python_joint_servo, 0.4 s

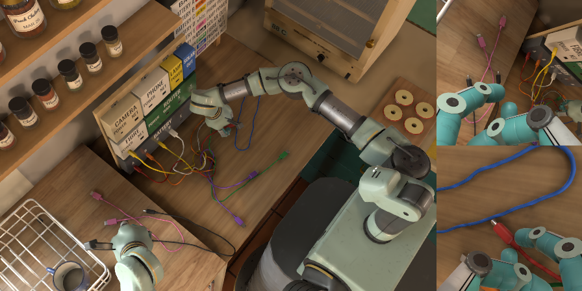R joints 91 11 -117 63 -118 108 128, 569 -174 28, -15 -37 -92, 35 85 -40, 23, tips 0 28 102, 13 8 147, -13 7 147. L joints 128 78 -107 121 -109 77 0, 486 339 298, 58 -27 -77, 70 -32 64, 20, tips 0 -28 100, 12 -7 146, -11 -7 146. Torso joints 389. Base. Camera 148 435 1333, 27 -36 -89, -77 -64 2
right.servo_j([1.597, 0.196, -2.045, 1.093, -2.062, 1.885, 2.232])
right.gripper.move(0.023)
right.move_thumb(0.000, 0.028, 0.102)
right.move_index(0.013, 0.008, 0.147)
right.move_middle(-0.013, 0.007, 0.147)
left.servo_j([2.230, 1.355, -1.870, 2.116, -1.894, 1.339, -0.003])
left.gripper.move(0.020)
left.move_thumb(0.000, -0.028, 0.100)
left.move_index(0.012, -0.007, 0.146)
left.move_middle(-0.011, -0.007, 0.146)
torso.move(0.389)
base.move(0.000, 0.000, 0.000)

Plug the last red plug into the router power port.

right.servo_j([1.597, 0.197, -2.046, 1.093, -2.062, 1.886, 2.231])
right.gripper.move(0.013)
right.move_thumb(0.000, 0.028, 0.103)
right.move_index(0.001, 0.001, 0.141)
right.move_middle(0.000, 0.000, 0.140)
left.servo_j([2.230, 1.354, -1.870, 2.116, -1.895, 1.340, -0.001])
left.gripper.move(0.021)
left.move_index(0.012, -0.008, 0.146)
